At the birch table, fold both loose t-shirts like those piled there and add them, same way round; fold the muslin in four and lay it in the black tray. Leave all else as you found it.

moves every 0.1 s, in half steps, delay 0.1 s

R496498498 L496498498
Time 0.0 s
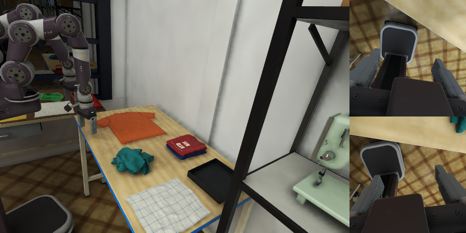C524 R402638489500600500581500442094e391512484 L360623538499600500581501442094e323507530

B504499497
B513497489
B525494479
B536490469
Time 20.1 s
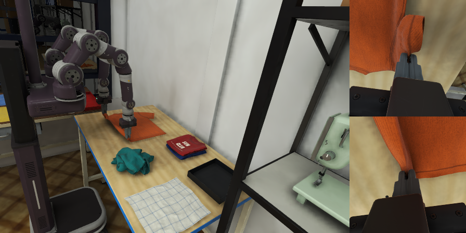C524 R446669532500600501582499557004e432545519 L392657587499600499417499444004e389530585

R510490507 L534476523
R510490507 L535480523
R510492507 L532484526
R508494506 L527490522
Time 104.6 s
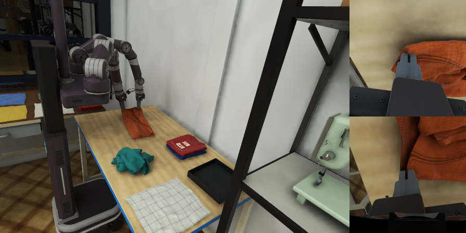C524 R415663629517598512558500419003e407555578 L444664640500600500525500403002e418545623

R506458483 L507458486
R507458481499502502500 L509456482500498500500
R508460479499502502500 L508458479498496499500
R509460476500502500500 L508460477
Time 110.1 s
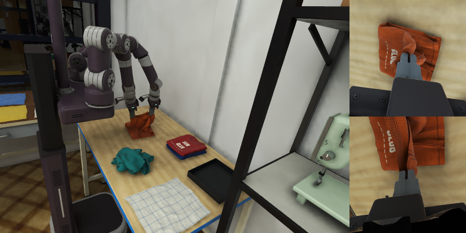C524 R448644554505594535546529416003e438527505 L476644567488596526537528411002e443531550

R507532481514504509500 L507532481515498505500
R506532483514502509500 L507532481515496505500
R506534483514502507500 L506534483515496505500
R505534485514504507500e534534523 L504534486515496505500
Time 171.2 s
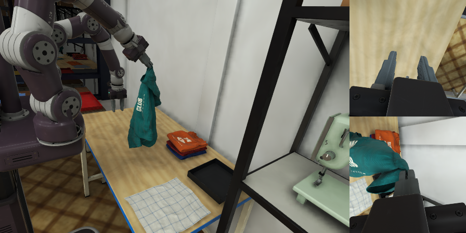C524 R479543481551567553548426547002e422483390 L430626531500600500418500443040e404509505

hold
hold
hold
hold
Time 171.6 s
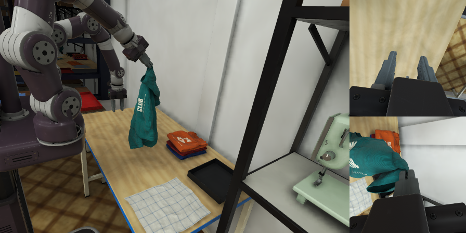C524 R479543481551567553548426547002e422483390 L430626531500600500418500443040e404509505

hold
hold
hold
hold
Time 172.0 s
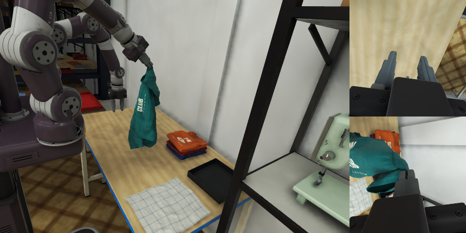C524 R479543481551567553548426547002e422483390 L430626531500600500418500443040e404509505

hold
hold
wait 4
R499498497501498498500
R499500497497496496500
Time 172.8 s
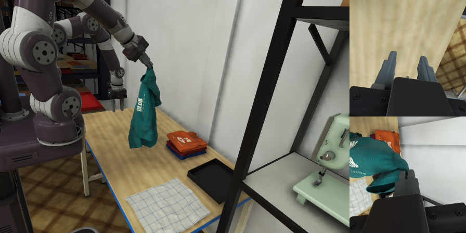C524 R479543481551567553548426547002e422483390 L430626531500600500418500443040e404509505

R497500496494492493500
R496500498492488489500
R497500496487482485500
R497502496484480483500
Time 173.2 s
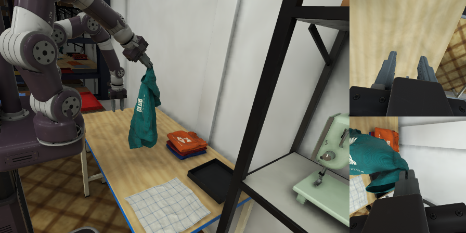C524 R479544481552567553542426553002e422483390 L430626531500600500418500443040e404509505

R497502496484478483500
R497502496484478483500
R497502496484478482500
R495502496483478481500
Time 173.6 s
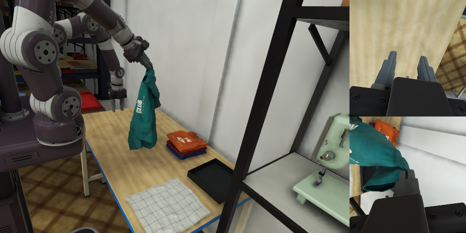C524 R478544481551567553522430567002e422483390 L430626531500600500418500443040e404509505

R495502496484478483500
R497502496484478483500
R497502496482478482500
R495502496482478482500
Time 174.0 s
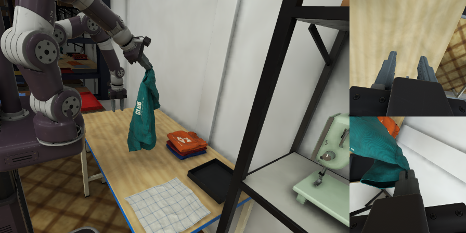C524 R478545481552567553501438578002e422483390 L430626531500600500418500443040e404509505

R495502496484478482500
R497502496484478482500
R497502496484478483500
R497502496484476483500
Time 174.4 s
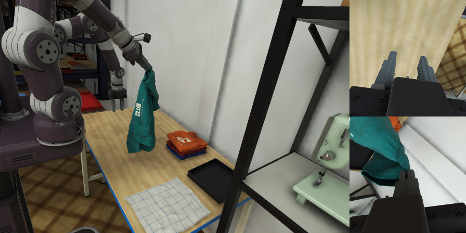C524 R477546480552567553479450584002e422482390 L430626531500600500418500443040e404509505

R497502496484476483500
R497502496484478482500
R495502496484478482500
R495502496482478482500
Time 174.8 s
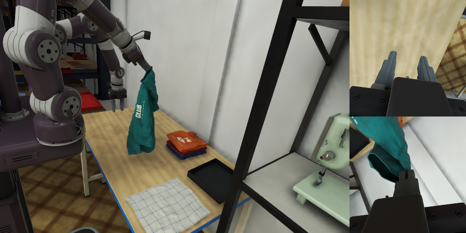C524 R477547480552567553458465584002e422482390 L430626531500600500418500443040e404509505

R497502496482478482500
R497502496484478483500
R497502496484478483500
R497502496484478482500
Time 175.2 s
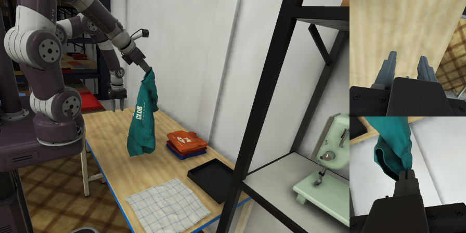C524 R477548480551567553440483579002e422482390 L430626531500600500418500443040e404509505

R497502496484478482500
R495502496484480483500
R495502496486482487500
R497502496490486489500
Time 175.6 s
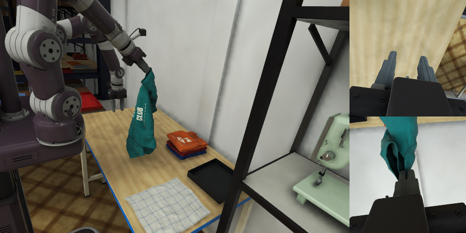C524 R476549479552567553427502569002e422482390 L430626531500600500418500443040e404509505

R499500497493490492500
R499498497495494496500
hold
hold
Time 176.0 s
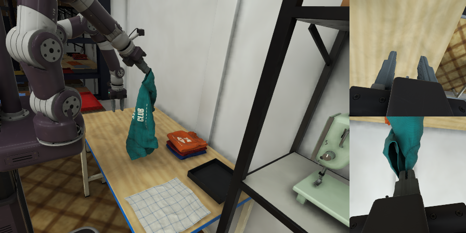C524 R476549479552567553422511562002e422481391 L430626531500600500418500443040e404509505

hold
hold
hold
hold
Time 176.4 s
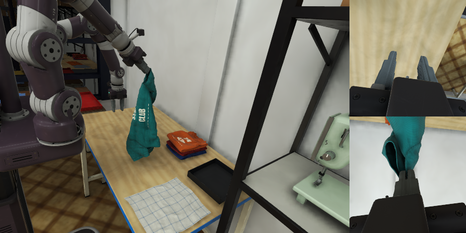C524 R476549479552567553422511562002e422481391 L430626531500600500418500443040e404509505

hold
hold
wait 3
L500498504503500499500
L503502521510498498500
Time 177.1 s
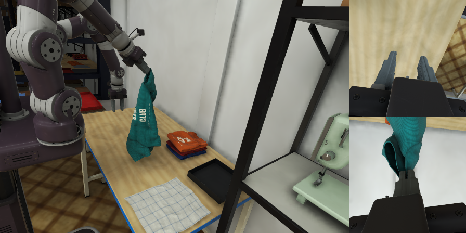C524 R476549479552567553422511562002e422481391 L430626531500600500418500443040e404509505

L507506545516494494500
L514506569523494489500
L525506587530494483500e502516523
L538504598533494473500e503522530
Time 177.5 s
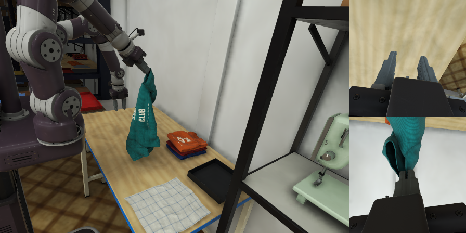C524 R476549479552567553422511562002e422481391 L432627541505599511420510441040e404511507

L551500602532496464500e499526535
L564496593528498456500e495532538
L574490573517504446500e492536540
L579486544502510439500e487540542
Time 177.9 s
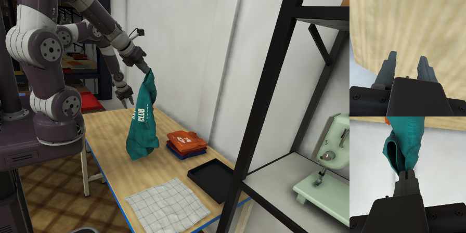C524 R476549479552567553422511562002e422481391 L443629562528590533428542444040e405516515

L574488507487518439500e484542543
L561490469470524442500e481546544
L539494437453528449500e479544543
L513498411439532460500e478546542
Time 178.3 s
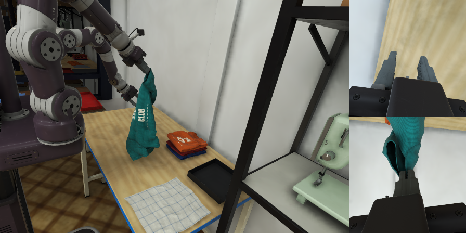C524 R476549479552567553422511562002e422481391 L459627565567572519447565446040e402525524

L485498396431536474500
L457498391426536487500
L437494395428536499500
L428492408435534507500
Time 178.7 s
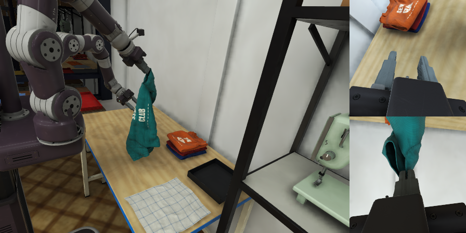C524 R476549479552567553422511562002e422481391 L457626544579553470444544430040e397534533

L426492423443530513500
L433490440454524513500e484532515
L449490458467520513500e489524508
L468494474480514508500e495516506
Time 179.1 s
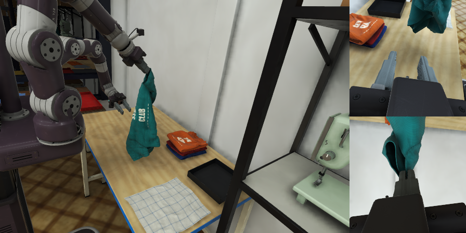C524 R476549479552567553422511562002e422481391 L442625528566538435427509432040e393541537

L486496487e498510504
L496496494497502501500e499504502
Le500502500
hold
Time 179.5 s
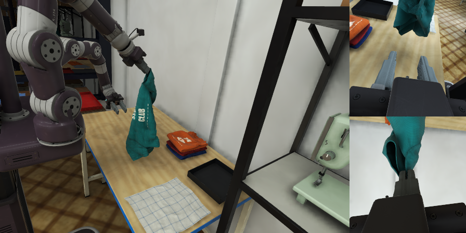C524 R476549479552567553422511562002e422482390 L438624525560534428423500436040e392543538

L499498497500500500503
L502502492496500503500
L504506482490502506505
L510510469484504510500
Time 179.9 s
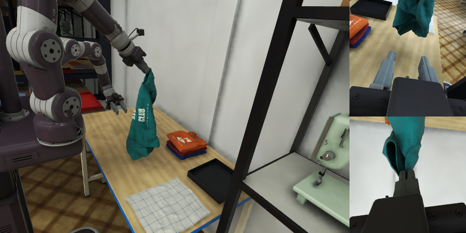C524 R476549479552567553422511562002e422482390 L438625524559533426423496437046e393544538

L514514460478504514504
L516516457474504517500
L517518455474504517505
L516518452475504515500
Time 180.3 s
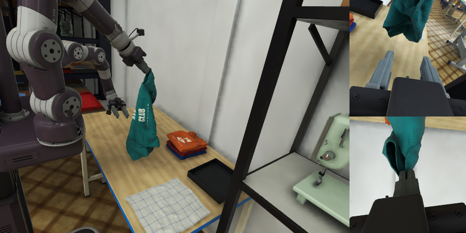C524 R476549479552567553422511562002e422482390 L442628516553526419422478441055e398549537

L515518450474504517500
L516516448474504517500
L518518449475504515504
L519518447475502515500
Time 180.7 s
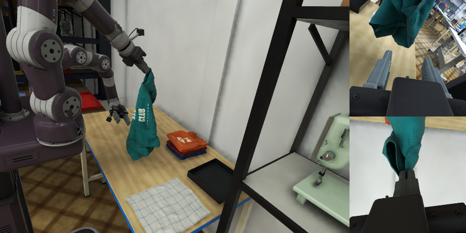C524 R476549479552567553422511562002e422482390 L445633505547516413424457451059e404558535

L518518444477502516500
L513514453481504513500
L510512465485502508500
L505506480491500505500
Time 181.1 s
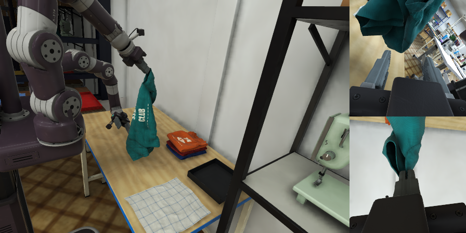C524 R476549479552567553422511562002e422482390 L449637495544506410429442461059e411566531

hold
hold
L502498492502500501503
L506498483502500501506
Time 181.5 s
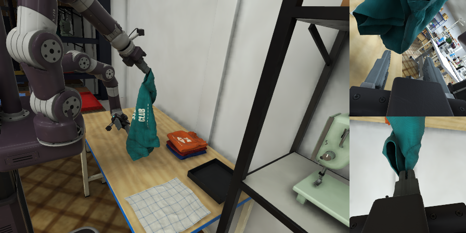C524 R476549479552567553422511562002e422482390 L449637493544505410430440462061e412569530

L508498473
L509498467500500500503
L512500466
L514500467
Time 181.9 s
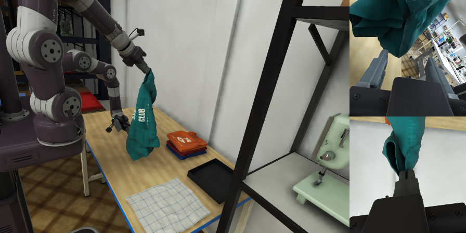C524 R476549479552567553422511562002e422482390 L452637487544505410430439462068e415568528

L512498466
L512498466
L514500467
L514502467500500500503
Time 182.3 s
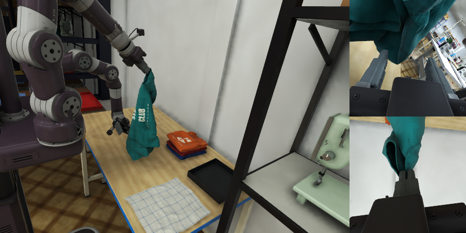C524 R476549479552567553422511562002e422482390 L455638480544505410430439462068e419567524

L513500468
L513500468
L510500474
L509500482
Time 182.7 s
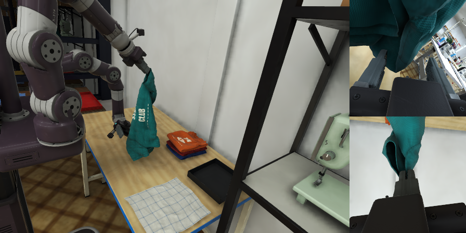C524 R476549479552567553422511562002e422482390 L458638473544505410430439462071e424567518

hold
hold
L498498499
hold
L498498499500500500484
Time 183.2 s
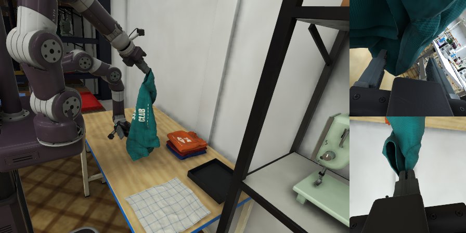C524 R476549479552567553422511562002e422482390 L459638472544505410430439462071e425567518

hold
hold
hold
L499498497501500498485
